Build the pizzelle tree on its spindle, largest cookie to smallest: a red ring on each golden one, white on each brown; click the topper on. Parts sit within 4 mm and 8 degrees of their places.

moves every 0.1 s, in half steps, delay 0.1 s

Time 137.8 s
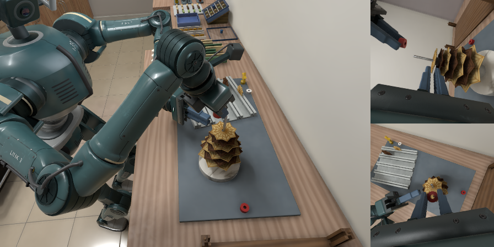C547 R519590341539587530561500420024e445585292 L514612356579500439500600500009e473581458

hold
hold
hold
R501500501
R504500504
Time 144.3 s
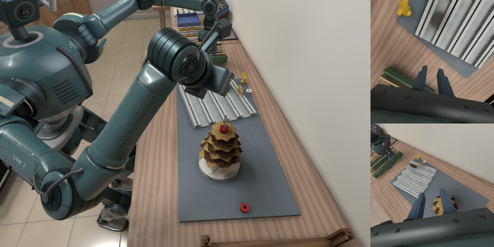C547 R518578351544570556579500439034e445588292 L525629478503600494412500452024e451567500

hold
B500501499
B499503490
B497508473
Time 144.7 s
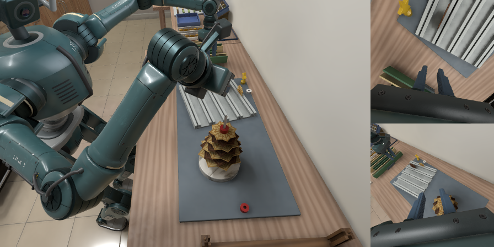C547 R518578351544570556579500438034e445588292 L526629478503600494412500452024e451566500

B495514455
B494519443
B494520438
B494519441
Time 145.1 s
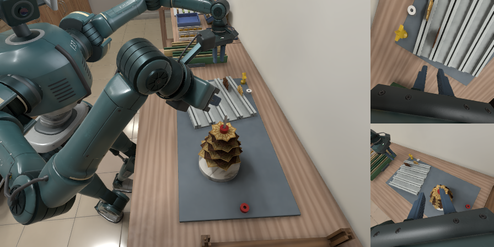C547 R510577339551570550570500428034e432588290 L535629464502600494407500464024e462566496

B495515451
B497510467
hold
hold
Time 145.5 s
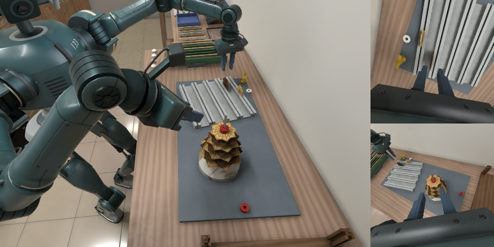C547 R501577328557570543560500420034e416588290 L541628449501600494403500476024e475566489

hold
hold
hold
L500502500
L500512503
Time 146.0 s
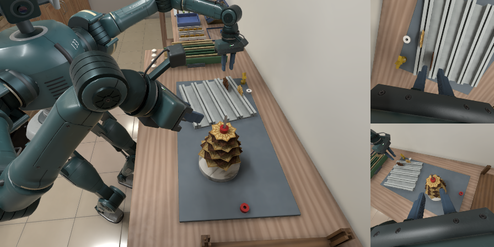C547 R501578328557570543560500420034e416588290 L541629449501600494403500476024e475566489

L501524504
L500530503
L501530501e503524506
L500520500
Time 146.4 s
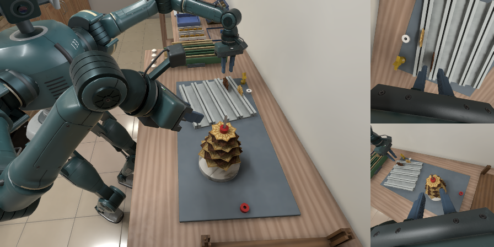C547 R501578328557570543560500420034e416588290 L541633450501600494403500476024e475568489

hold
hold
hold
L499514501500498500500
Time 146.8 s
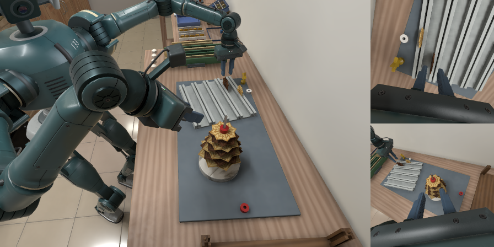C547 R501577328557570543560500420034e416588290 L541635450501600494403500476024e476571490

L496528501
L496536501500498500500
L499532499500498500500
L500520500
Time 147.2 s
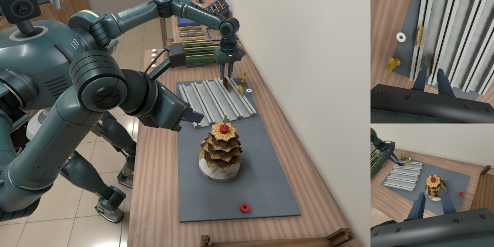C547 R501578328557570543560500420034e416588290 L541641450502600494403500474024e476572490

hold
L500500500
L500500500500500500482
hold
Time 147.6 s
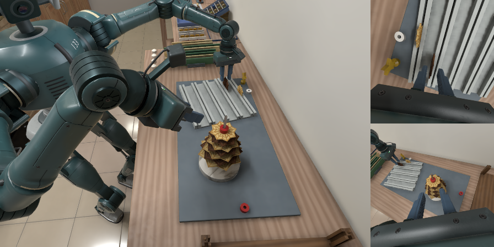C547 R501578328557570543560500420034e416588290 L541642450501600494403500474023e476574490

hold
hold
hold
hold
L499482499
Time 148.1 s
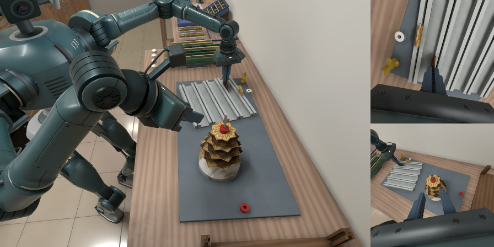C547 R501578328557570543560500420034e416588290 L541642450501600494403500474004e476574490

L499462496499500499500
L495444476498504490500
L491440455498508482500
L488446435495512473500e485470513
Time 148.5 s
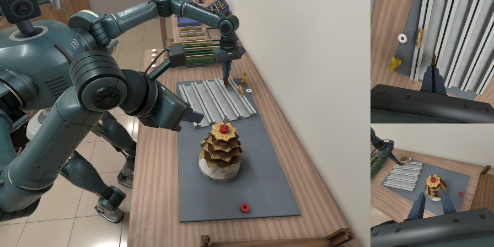C547 R501578328557570543560500420034e416588290 L540636448504600493403502475004e475571491

L485456427494514469500
L485462424494514466500
L486466422494514466500
L485466421494514466500
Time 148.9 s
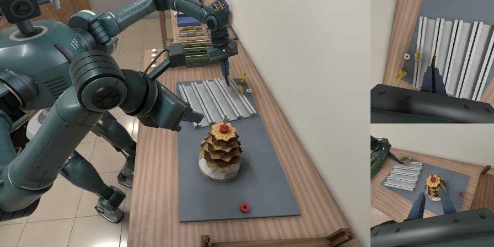C547 R501578328557570543560500420034e416588290 L538626434525596489404523484004e472566494

L483466422494514466500e498482493
L483464422494516466500e500480489
L483466422494516466500e504482482
L483466422492514468500e507484479
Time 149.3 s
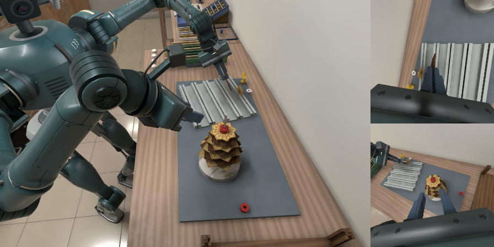C547 R501578328557570543560500420034e416588290 L535619417546587481411546492004e472563492

L483464422492514468500e508484474
L482462421494516466500
L482464421494514466500
L483464422494514466500
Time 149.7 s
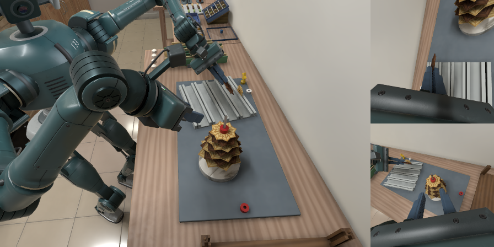C547 R501578328557570543560500420034e416588290 L531611401563572472425566498004e474560487

L483462422494514466500
L483462425495514468500e514490457
L483462425494514466500e512490453
L482462427494514466500
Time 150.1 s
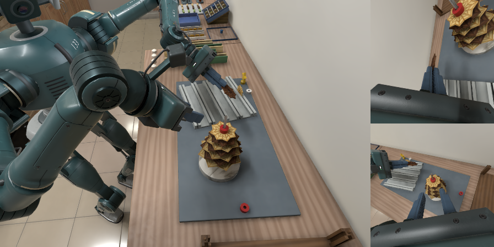C547 R501577328557570543560500420034e416588290 L528603384575553462443582502004e477558478

L482464427494516466500
L482462427494516466500
L483462428494514466500
L482462430494514466500e509502448
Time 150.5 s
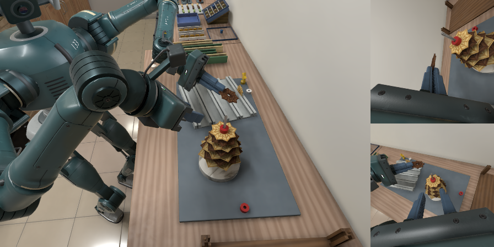C547 R501578328557570543560500420034e416588290 L524595369581532451465594503004e479558468

L482464430494514466500e508502446
L481474431495514468500e509510445
L482484435495512470500e509518448
L487504454495510479500e508522460
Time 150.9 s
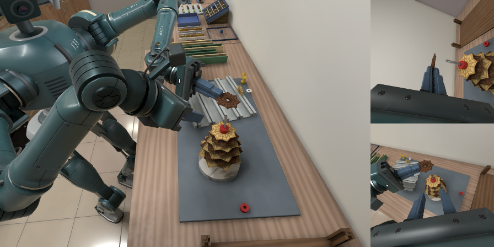C547 R501577328557570543560500420034e416588290 L521588354581510442489599502004e481559457

L494522475498506487500e507522476
L498520493
hold
hold
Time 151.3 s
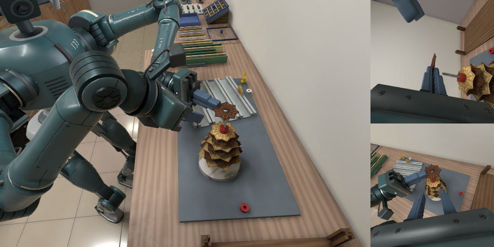C547 R501578328557570543560500420034e416588290 L519590347579500438500600500004e483563451

hold
L500502500
L501504501
L503508503
L506510506
